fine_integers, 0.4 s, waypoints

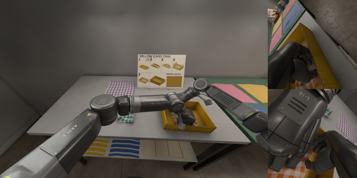R 508 -252 873, 0 0 -100, -2 100 0, 30, tips 15 24 124, 21 69 125, 4 69 126, -13 70 121, -28 72 110. L 419 -275 860, 15 -1 -99, 5 100 0, 18, tips 15 -31 124, 21 -64 125, 4 -63 125, -13 -64 122, -28 -65 109. Base. Head 2 34. Camera 118 1 1356, 78 3 -62, 4 -100 0
50771,-25225,87298,-379,31381,-22,2979,1470,2447,12429,2104,6913,12531,420,6938,12557,-1283,6956,12135,-2771,7190,10964,41926,-27517,85977,730,29878,-98,1784,1504,-3062,12421,2085,-6364,12546,384,-6327,12541,-1267,-6372,12170,-2794,-6536,10913,0,0,0,364,5944

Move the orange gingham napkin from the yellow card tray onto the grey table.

50906,-25345,86015,-1402,31364,-17,2966,1461,2462,12429,2107,6904,12533,419,6876,12558,-1286,6947,12138,-2771,7170,10964,41936,-27494,85726,732,29874,-47,1918,1527,-3054,12495,2154,-6828,12665,388,-6276,12554,-1266,-6347,12195,-2785,-6543,10911,2,-27,0,335,5944
